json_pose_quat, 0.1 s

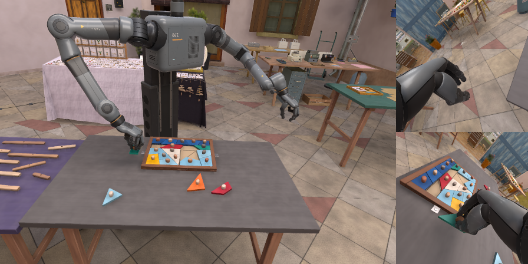R 206 -351 83, -1 -1 -100, 67 74 -1, 8, tips 17 32 124, 24 57 125, 6 56 124, -13 42 57. L 532 439 151, 1 0 -100, -96 -28 -1, 27, tips 17 -25 123, 25 -68 125, 6 -69 125, -13 -40 67. Base. Camera 1042 -733 674, -64 60 -49, 66 75 6
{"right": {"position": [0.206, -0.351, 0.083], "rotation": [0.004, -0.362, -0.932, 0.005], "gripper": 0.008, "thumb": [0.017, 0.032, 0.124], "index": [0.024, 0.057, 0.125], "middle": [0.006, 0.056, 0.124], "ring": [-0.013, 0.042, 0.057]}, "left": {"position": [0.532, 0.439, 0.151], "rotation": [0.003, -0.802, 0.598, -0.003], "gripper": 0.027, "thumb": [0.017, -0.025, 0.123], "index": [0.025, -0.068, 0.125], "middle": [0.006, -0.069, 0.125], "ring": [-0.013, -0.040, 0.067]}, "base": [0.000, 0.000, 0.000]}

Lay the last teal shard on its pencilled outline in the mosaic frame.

{"right": {"position": [0.203, -0.336, 0.084], "rotation": [0.002, -0.442, -0.897, 0.006], "gripper": 0.000, "thumb": [0.018, 0.048, 0.119], "index": [0.023, 0.048, 0.122], "middle": [0.006, 0.051, 0.122], "ring": [-0.013, 0.041, 0.058]}, "left": {"position": [0.532, 0.440, 0.151], "index": [0.025, -0.069, 0.125], "ring": [-0.013, -0.040, 0.066]}}
